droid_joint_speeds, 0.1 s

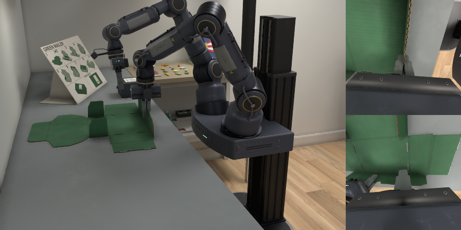R joints -24 29 -16 84 0 74 13, 481 -126 123, -7 21 -98, -6 -98 -20, 0. L joints -15 34 19 102 -32 61 -42, 414 34 42, 1 0 -100, -100 8 -1, 3. Torso joints 385. Base. Camera 729 1421 530, -28 -90 -33, -95 30 -2

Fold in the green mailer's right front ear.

[-0.14, -0.77, -0.08, 0.93, -0.28, -0.38, 0.10, 0.99, 0.00, 0.00, 0.00, 0.00, 0.00, 0.00, 0.00, 0.97, 0.000, 0.000, 0.000, 0.00]
